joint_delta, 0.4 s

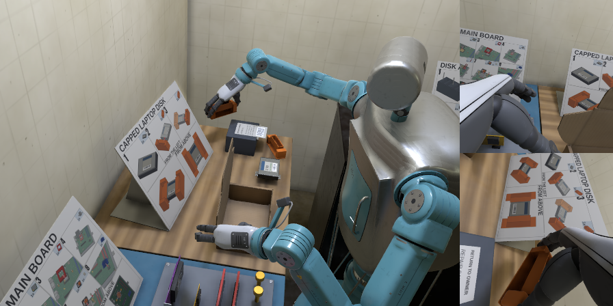R joints 32 67 -2 108 68 -75 -23, 523 -445 142, 18 -29 -94, 82 57 -2, 96, tips 15 -17 120, 22 108 122, 4 105 125. L joints 36 31 1 122 60 -81 54, 532 193 192, 10 -77 -63, -99 -12 -1, 96, tips 15 12 123, 21 -106 124, 4 -106 125. Torso joints 225. Base. Camera 595 897 939, -7 -80 -59, -100 3 7

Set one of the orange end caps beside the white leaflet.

R596420381591439447578498t497506501i499491503m501489501 B500500500
